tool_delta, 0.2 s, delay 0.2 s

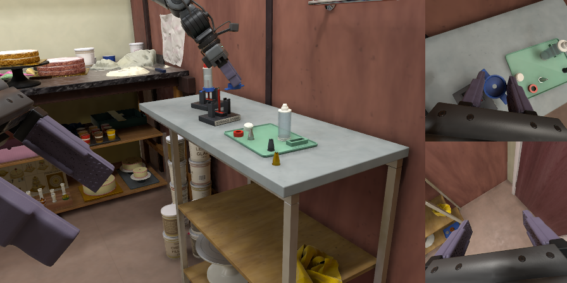R -109 126 243, 73 68 2, 5 -2 -100, 94. L 63 189 1114, 56 83 -4, -8 0 -100, 41. Base. Camera 330, -1 33 94, 100 4 0

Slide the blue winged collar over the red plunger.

R500500500500500500500 L462461463490500514495 B500500500
